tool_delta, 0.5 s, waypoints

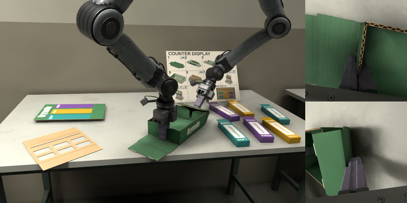R 217 439 1103, -47 74 -48, 36 66 66, 0. L 58 466 876, 0 100 0, 57 -1 82, 7. Base. Camera 481, 1 34 94, 100 -3 0

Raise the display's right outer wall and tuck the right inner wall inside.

R503488498500500500500 L501498506500500500499 B500500500
